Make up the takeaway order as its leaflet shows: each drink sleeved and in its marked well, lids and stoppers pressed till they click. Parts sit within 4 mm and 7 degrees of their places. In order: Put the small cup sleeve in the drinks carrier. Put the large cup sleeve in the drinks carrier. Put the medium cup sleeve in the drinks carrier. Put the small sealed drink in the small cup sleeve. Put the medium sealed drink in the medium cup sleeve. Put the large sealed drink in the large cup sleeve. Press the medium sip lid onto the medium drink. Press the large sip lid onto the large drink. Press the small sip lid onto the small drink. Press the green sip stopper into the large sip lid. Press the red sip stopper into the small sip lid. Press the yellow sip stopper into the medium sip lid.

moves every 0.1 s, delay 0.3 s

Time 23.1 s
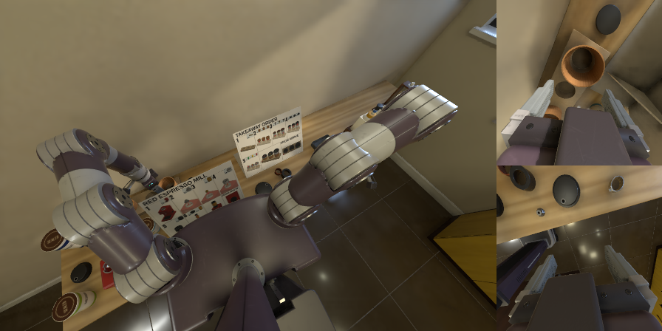C563 R611681328500600500590500543094e583561310 L381701311500600500584500445094e400580291

L449506450499473500500
L450507450499473501500
L450509450499473501500
L450510450499474501500
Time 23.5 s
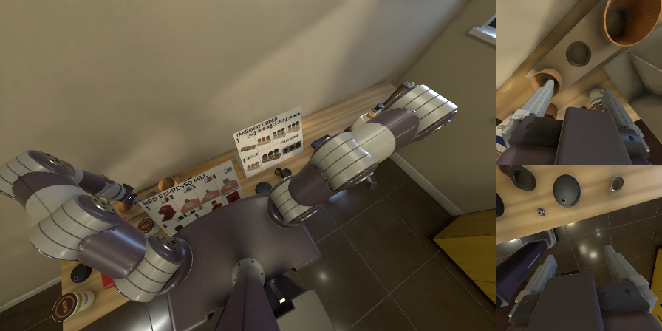C563 R611681328500600500590500543094e584561310 L364703294501600500597499476094e387582275

L451513451500474501500
L455518455500475501500
L462522462499477501500
L476523475499483501500
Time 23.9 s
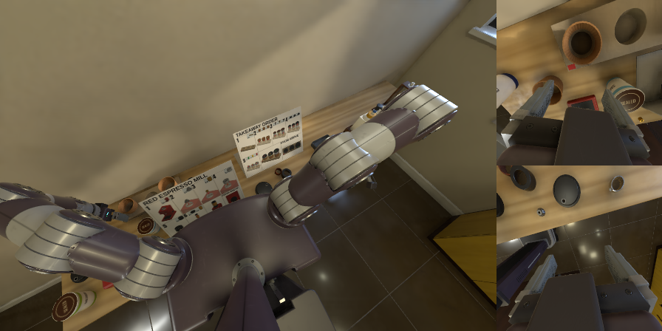C563 R611681328500600500590500543094e584561311 L344707273501600500599499514094e377591260

L488520488499490502500
L496512497
L499504500500499501500
hold
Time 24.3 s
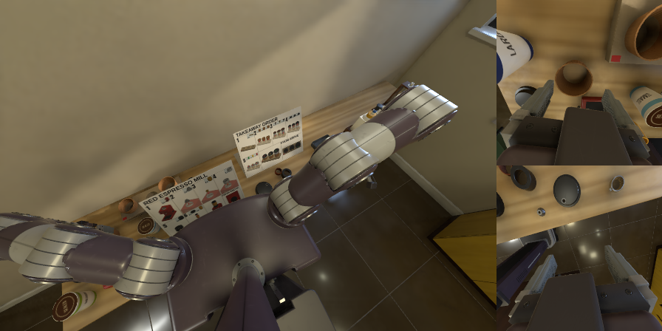C563 R611680328500600500590500543094e584561311 L331716260501600501591499541094e373604253

hold
hold
hold
hold
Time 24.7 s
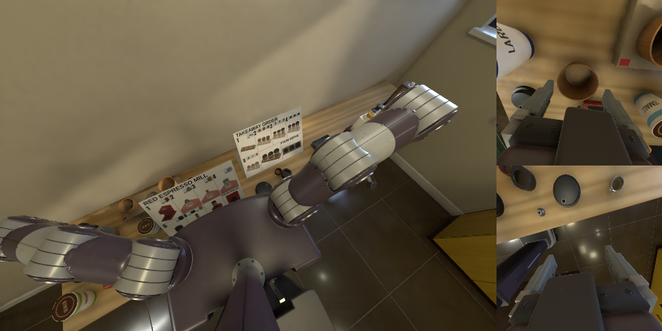C563 R611681328500600500590500543094e584561311 L330718260500600500590500543094e373605253

L501500501
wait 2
L500499499
hold
L499501500
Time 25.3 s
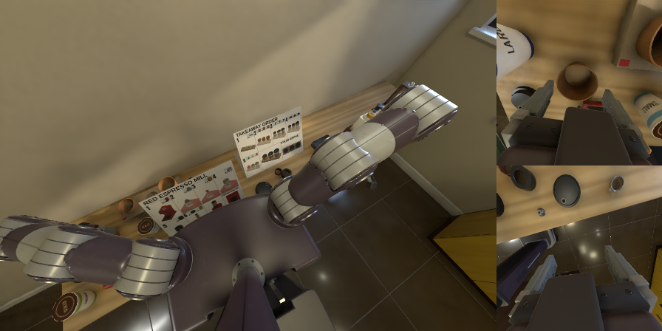C563 R611681328500600500590500543094e584561311 L331718260500600500590500543094e373605253

L497506500
L497511500
L498515500
L499515500
L500514500
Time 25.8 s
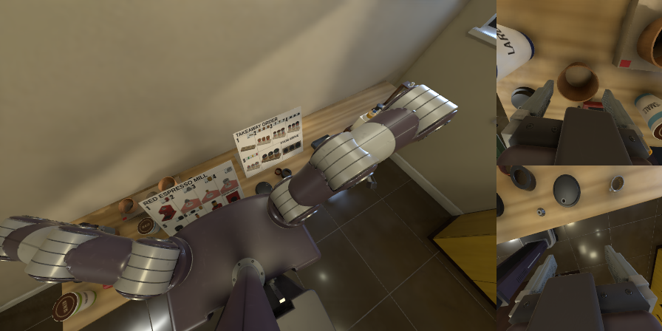C563 R611681328500600500590500543094e584561311 L330720260500600500590500543094e373608253

L500509499
L501504499
hold
hold
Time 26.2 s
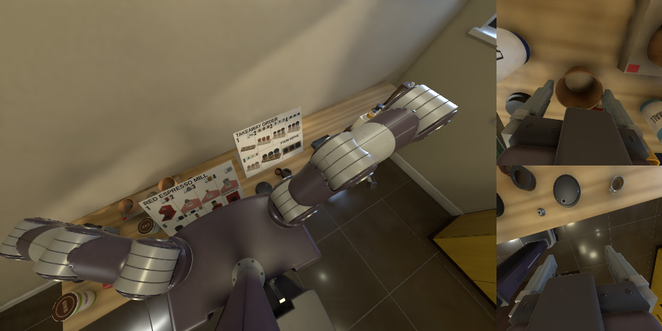C563 R611680328500600500590500543094e584561311 L330726260501600500590499543094e373614253

hold
L500499500500500500486
hold
L500500500
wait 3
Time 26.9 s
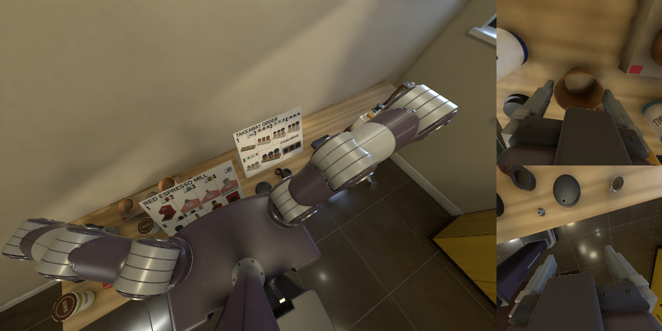C563 R611680328500600500590500543094e584561311 L329726260500600500590500543094e373615253

hold
hold
L501490500500498500500
L504479501500496501500
